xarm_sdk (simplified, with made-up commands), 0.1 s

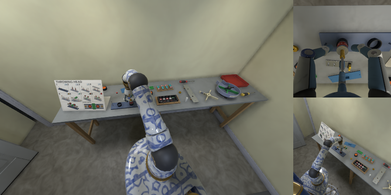R 637 -53 88, 0 0 -100, 79 62 0, 53, tips 0 -35 146, 30 18 146, -30 17 146. Base. Camera 10 113 803, 59 -32 -74, -48 -88 0
arm.set_servo_cartesian([637.1, -53.3, 87.7, -179.9, 0.1, 128.2])
arm.set_gripper_position(319)
arm.move_thumb(0.0, -34.9, 146.4)
arm.move_index(29.7, 17.6, 146.1)
arm.move_middle(-29.8, 17.2, 146.4)
base.move(0.0, 0.0, 0.0)

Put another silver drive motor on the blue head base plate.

arm.set_servo_cartesian([637.6, -53.0, 136.2, -179.8, -0.1, 128.2])
arm.move_thumb(0.0, -35.2, 146.4)
arm.move_index(29.1, 17.2, 146.0)
arm.move_middle(-29.2, 16.7, 146.3)
